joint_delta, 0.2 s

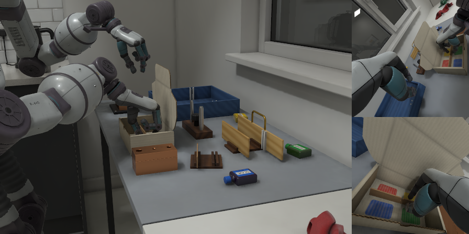R joints 31 38 -62 124 -4 -81 72, 497 -56 35, 10 3 -99, 99 -4 10, 3, tips 22 41 153, 24 75 155, 9 54 93. L joints 8 41 -7 141 37 -75 0, 480 217 214, 22 7 -97, -80 59 -14, 9, tips 22 -37 154, 24 -79 155, 8 -54 93. Torso joints 551. Base. Camera 460 -1279 440, 10 96 -27, 99 -11 -3

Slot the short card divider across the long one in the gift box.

R502500502504503496498501t500499500i500501500m500500500 L521491485496487479511501t500500500i500499500m500501500 B500500500
